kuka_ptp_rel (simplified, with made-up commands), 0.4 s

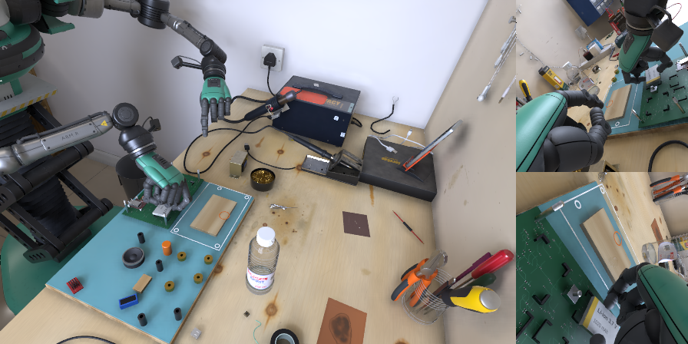R joints 60 15 -68 87 13 -88 42, 568 -32 28, 3 -37 -93, 98 19 -5, 18, tips 17 24 107, 17 68 108, 6 45 66, -10 42 59, -21 41 53. L joints 62 67 -64 97 119 -38 -55, 550 206 113, 19 -30 -94, -49 80 -35, 0, tips 32 -78 95, 29 -110 121, 6 -41 64, -10 -37 59, -22 -37 54. Torso joints 217. Base. Camera 926 -399 558, -27 72 -64, 91 41 7

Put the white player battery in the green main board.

R: PTP_REL {A1 0.11, A2 -1.27, A3 -0.02, A4 -1.79, A5 -0.56, A6 -1.38, A7 2.56}
R: GRIP(13.9)
